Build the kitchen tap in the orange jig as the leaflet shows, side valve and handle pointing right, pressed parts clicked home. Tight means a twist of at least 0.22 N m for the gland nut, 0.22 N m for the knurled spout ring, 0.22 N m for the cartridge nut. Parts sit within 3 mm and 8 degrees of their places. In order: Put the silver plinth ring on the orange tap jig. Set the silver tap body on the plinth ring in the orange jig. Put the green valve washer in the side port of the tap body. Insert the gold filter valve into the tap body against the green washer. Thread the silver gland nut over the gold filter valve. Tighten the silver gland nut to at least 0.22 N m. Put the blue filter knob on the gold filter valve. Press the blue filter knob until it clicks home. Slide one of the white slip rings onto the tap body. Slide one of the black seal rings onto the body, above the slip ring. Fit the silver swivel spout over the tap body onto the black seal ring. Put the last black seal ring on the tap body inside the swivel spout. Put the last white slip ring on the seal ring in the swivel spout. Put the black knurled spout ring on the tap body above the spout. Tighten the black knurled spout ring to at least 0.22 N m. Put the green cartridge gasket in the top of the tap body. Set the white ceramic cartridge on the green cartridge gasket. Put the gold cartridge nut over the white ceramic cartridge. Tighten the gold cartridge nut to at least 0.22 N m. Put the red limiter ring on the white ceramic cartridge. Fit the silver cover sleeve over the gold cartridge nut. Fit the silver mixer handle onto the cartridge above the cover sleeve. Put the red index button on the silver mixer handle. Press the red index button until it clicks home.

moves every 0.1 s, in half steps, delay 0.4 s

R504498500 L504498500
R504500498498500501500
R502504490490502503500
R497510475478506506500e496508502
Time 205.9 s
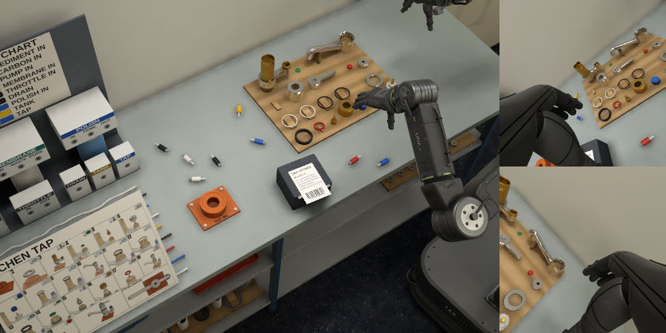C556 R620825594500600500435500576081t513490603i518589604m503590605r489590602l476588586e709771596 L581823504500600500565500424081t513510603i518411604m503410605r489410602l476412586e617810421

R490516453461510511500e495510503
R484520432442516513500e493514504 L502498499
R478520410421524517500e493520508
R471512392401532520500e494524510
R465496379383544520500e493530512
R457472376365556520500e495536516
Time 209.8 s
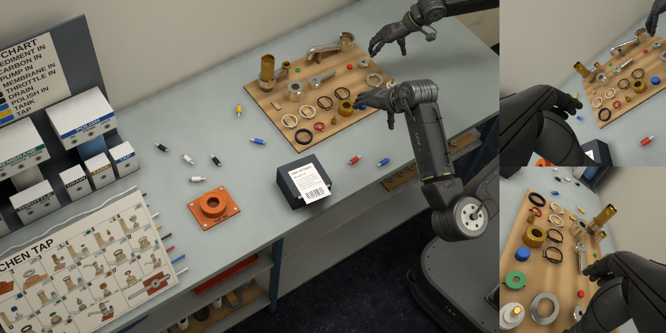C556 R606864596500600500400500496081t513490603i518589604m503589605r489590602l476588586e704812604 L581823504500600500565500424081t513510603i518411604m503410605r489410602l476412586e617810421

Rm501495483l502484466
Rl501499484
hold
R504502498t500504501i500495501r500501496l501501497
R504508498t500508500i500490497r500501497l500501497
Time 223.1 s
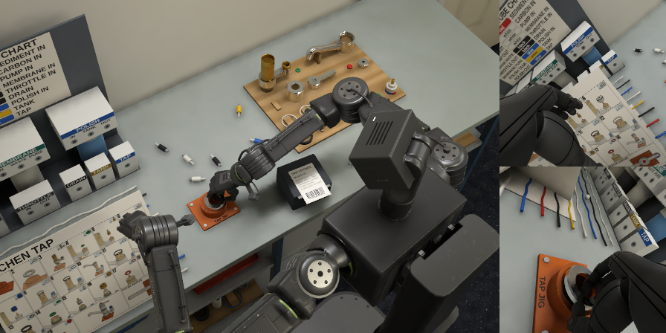C556 R481886477500600500400500504003t515527591i515548592m506537555r492536549l482535544e567823515 L442823416500600500565500424081t513510603i518411604m503410605r489410602l476412586e478810333

R499498503500500509500
R496498502502500517500
R495498503503500521500
R496498504504500522500
R497498504502500517500
R500498500501500511500
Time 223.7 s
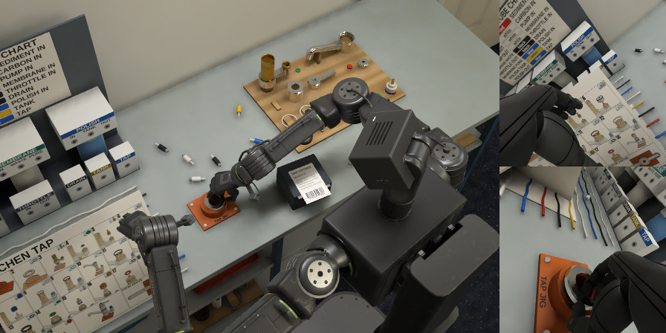C556 R481887477498600500400498504003t515527591i515548592m506537557r492535551l482534545e568824515 L442823416500600500565500424081t513510603i518411604m503410605r489410602l476412586e478810333

R500498500
hold
hold
hold
R504500500
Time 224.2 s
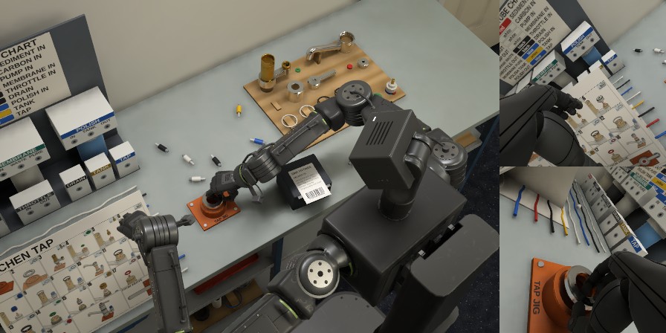C556 R480886478487599502401487504003t515527591i515548592m506537557r492535551l482534545e571827516 L442823416500600500565500424081t513510603i518411604m503410605r489410602l476412586e478810333

R504504500
R504508500
R504512500
R504514498
R504510498
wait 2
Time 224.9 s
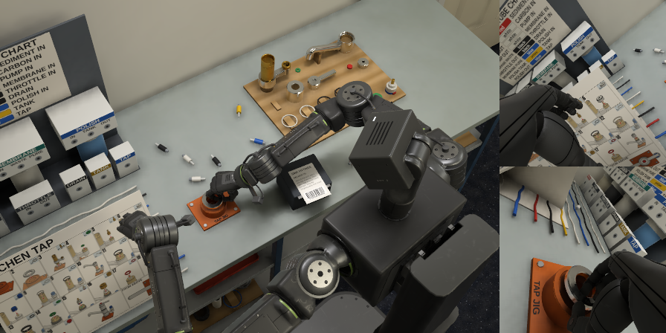C556 R480887478486599502401486504003t515527591i515548592m506537557r492535551l482534545e571828516 L442823416500600500565500424081t513510603i518411604m503410605r489410602l476412586e478810333

hold
Rt500501500i500498499
Rt500501500i500499500
Rt500499500i500501500
Rt500498500i500501499
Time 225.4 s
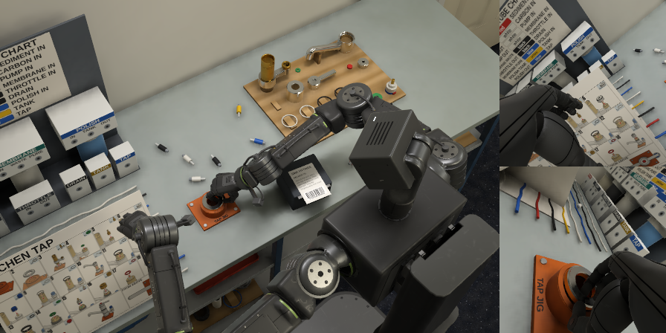C556 R480889478486599502401486504003t514528590i515548592m506537557r492535551l482534545e571829516 L442823415500600500565500424081t513510603i518411604m503410605r489410602l476412586e478810333

Rt500497500i500502499
Rt500496501i500503500
Rt500492502i499507500m500500502r500500501l500500501
Rt500491502m500499503r500499502
Rm500499504r500499504l500500501
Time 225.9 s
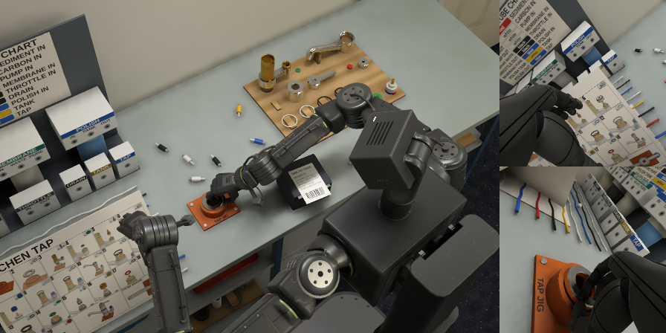C556 R480889478486599502401486504004t514527589i515550592m506537557r492535551l482534545e571829516 L442823416500600500565500424081t513510603i518411604m503410605r489410602l476412586e478810333

R503500501t500494501m500500503l500500501
Rm500500502l500500501
Rt500499501l500500501
R502492499t500504500m500500501r500500501l500500501
R502480499t500505500l501499503
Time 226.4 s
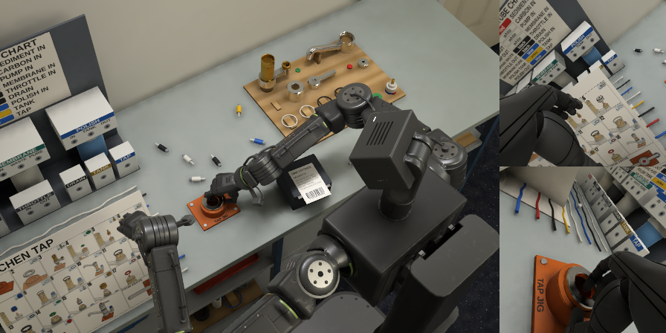C556 R480889478486599502401486504015t514519590i514557592m506536560r492533554l482534546e571829516 L442823415500600500565500424081t513510603i518411604m503410605r489410602l476412586e478810333

R502468499e496476504
R503462501e496472506
R504466500e499472507
R504476500e496486502
Re498492501
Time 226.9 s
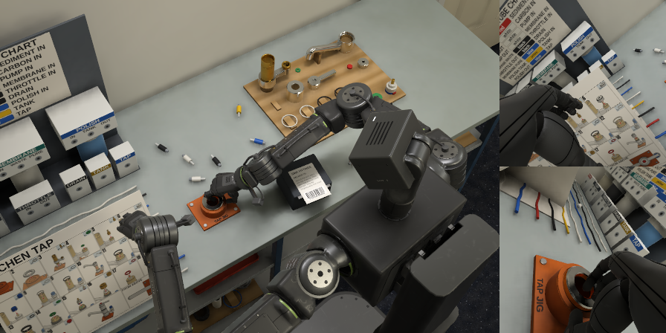C556 R480888478486599502401486504014t514520591i514557592m506537562r492533555l482533549e571828516 L442823416500600500565500424081t513510603i518411604m503410605r489410602l476412586e478810333

hold
hold
hold
R502498499 E494502
E473508
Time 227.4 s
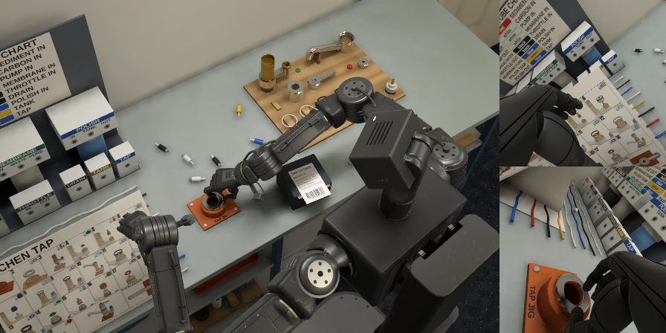C556 R480883478486599502401486504013t514521591i514557592m506537562r492533556l482533550e571825517 L442823416500600500565500424081t513510603i518411604m503410605r489410602l476412586e478810333

E441517
E409527
E389533
E389533
E409526
E443516
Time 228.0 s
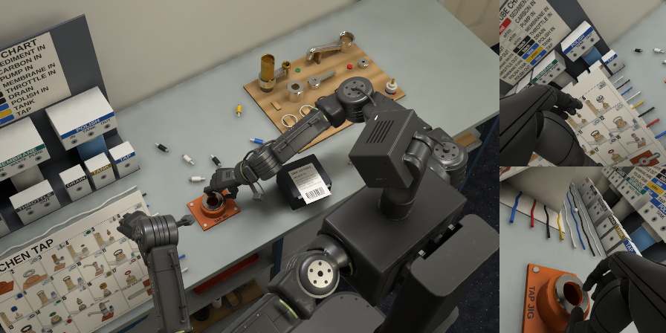C556 R480883478486599502401486504013t514521591i514557592m506537562r492533556l482533550e571824517 L442823415500600500565500424081t513510603i518411604m503410605r489410602l476412586e478810333

hold
hold
hold
hold
hold
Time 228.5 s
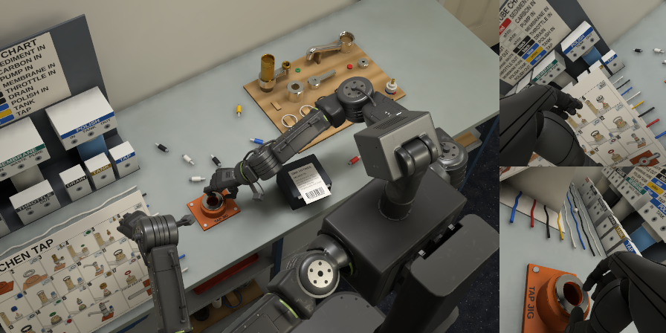C556 R480883478486599502401486504013t514521591i514557592m506537562r492533556l482533550e571824517 L442823416500600500565500424081t513510603i518411604m503410605r489410602l476412586e478810333

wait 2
Rt500498503i500504506m499500505r500500501
Rt500489511i500514513m499503520r499499513l501498505
Rt501476513i501525512m498522536r498512536l500502524
Rt499473508i503525505m498542535r497536544l497523539
Ri504514500m499548521r498555531l493552530
Rt498491499i503507499m500527506r499544510l492550512
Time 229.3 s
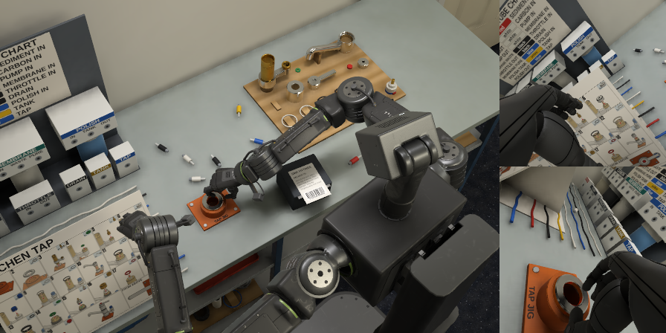C556 R480883478486599502401486504019t514518595i514563599m505536570r492532559l483532551e571824517 L442823416500600500565500424081t513510603i518411604m503410605r489410602l476412586e478810333

Rt499496499m501515500r501521499l497529497
Rr500508498l500511495
Rm500505500l501506497
R504498502t500506501i500498501m500497500r500498500l501497501
R504486506500502500500t500512501i500492501m500490500r500491500l501491504
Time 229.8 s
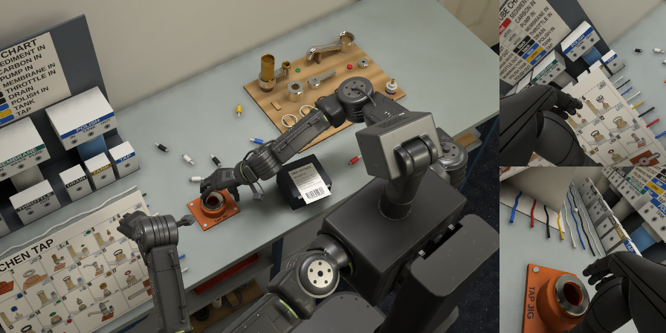C556 R480883478486599502401486504081t513491603i518589604m503585605r489586603l475582589e571824517 L442823416500600500565500424081t513510603i518411604m503410605r489410602l476412586e478810333

R506472514t500514501i500488501m500488500r500488500l500493504
R515456537501506498500t500506500i500488500m500489500r500489500l500494503
R523446564499508497500t500504500i500496500m500495500r500495500l500497501
R535442599499514497500t500503500m500499500r500497500
R542442629497516496500t500502500i500498500m500499500e566444543
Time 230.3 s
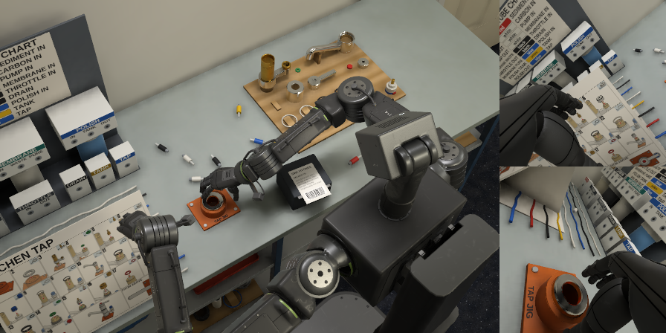C556 R480881479486599502401486505067t513501604i518581606m504580605r489580602l477579590e571824518 L442823416500600500565500424081t513510603i518411604m503410605r489410602l476412586e478810333

R548444648498520495500
R553448660498522495500l500499500
R553452664499524493500
R555456665499526493500l500499501
R555460668499526493500l500499501e562470519
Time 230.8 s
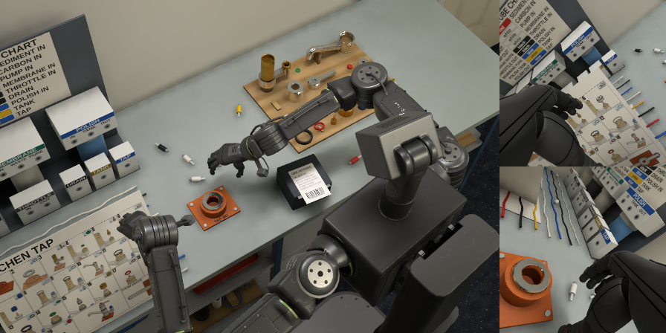C556 R486871498489599502402488513057t513505604i518574605m504575605r489574602l477576591e582815525 L442823416500600500565500424081t513510603i518411604m503410605r489410602l476412586e478810333

R555462668498526495500e554472514 Le498496499
R556464671498526495500l500501500
R556468671498526495500
R556468671498524495500
R556472671498524495500
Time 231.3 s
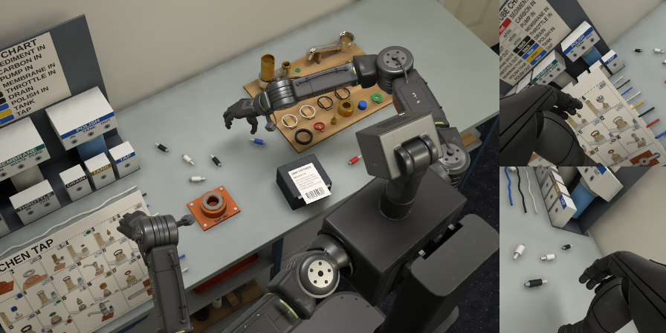C556 R496863530494600503405493529056t513505604i518574605m504574605r489574602l477574592e596808530 L442823416500600500565500424081t513510603i518411604m503410605r489410602l476412586e478810332

R555476665498522495500
R553480660498522495500e475504496
R549486642497518496500e465506493
R541492618499514497500
R530504585501510498500
